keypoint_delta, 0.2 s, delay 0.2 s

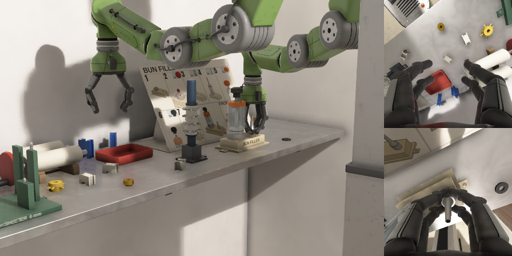R 201 414 1971, 0 100 0, 93 0 38, 0, tips 19 -7 147, 18 9 147, -18 10 147, -18 -9 147. L -223 272 1590, 0 100 0, -96 0 -27, 60, tips 18 38 147, 18 -38 147, -18 -37 147, -18 37 147. Base. Camera 466, 0 20 98, 100 0 0

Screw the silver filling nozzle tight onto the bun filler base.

R500500501499500502502500494t500516491i500476487m500475487r500525487 L500500500496500499504500501t500500500i500500500m500500500r500500500 B500500500
